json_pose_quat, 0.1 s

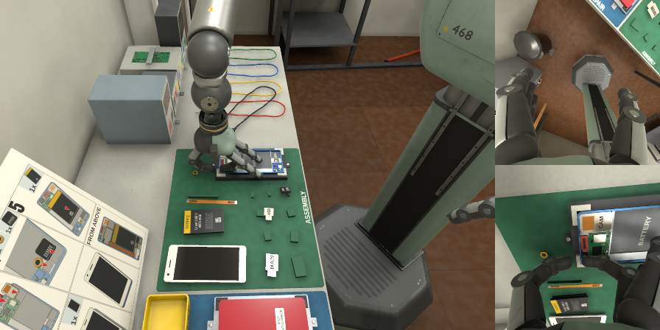R 510 -273 16, -1 0 -100, -84 53 1, 13, tips 0 -17 129, 23 103 129, 0 14 129, -23 101 131. L 366 223 255, 0 0 -100, 0 -100 0, 126, tips 0 76 145, 23 -74 147, 0 -74 147, -23 -74 147. Base. Camera 744 168 625, -38 -52 -76, -82 56 3
{"right": {"position": [0.510, -0.273, 0.016], "rotation": [0.002, 0.482, -0.876, -0.003], "gripper": 0.013, "thumb": [0.000, -0.017, 0.129], "index": [0.023, 0.103, 0.129], "middle": [0.000, 0.014, 0.129], "ring": [-0.023, 0.101, 0.131]}, "left": {"position": [0.366, 0.223, 0.255], "rotation": [0.000, 1.000, 0.001, 0.000], "gripper": 0.126, "thumb": [0.000, 0.076, 0.145], "index": [0.023, -0.074, 0.147], "middle": [0.000, -0.074, 0.147], "ring": [-0.023, -0.074, 0.147]}, "base": [0.000, 0.000, 0.000]}

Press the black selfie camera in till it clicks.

{"right": {"position": [0.510, -0.274, 0.009], "rotation": [0.002, 0.482, -0.876, -0.002], "thumb": [0.000, -0.016, 0.129], "middle": [0.000, 0.014, 0.131], "ring": [-0.023, 0.104, 0.128]}, "left": {"rotation": [0.000, 1.000, 0.001, -0.001]}}
